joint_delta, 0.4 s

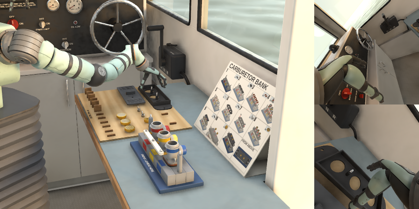R joints 54 21 -15 52 29 -86 73, 670 -281 63, 0 0 -100, 85 -53 0, 81, tips 13 -15 101, 18 90 104, 4 94 103. L joints 59 99 -27 113 119 -94 64, 440 370 383, 0 0 -100, -100 0 0, 81, tips 13 10 103, 18 -89 104, 3 -89 105. Torso joints 316. Base. Camera -817 -1516 786, 72 58 -39, 63 -78 0

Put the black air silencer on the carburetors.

R491498499510498496505500t500500499i500503498m500500500 B500500500
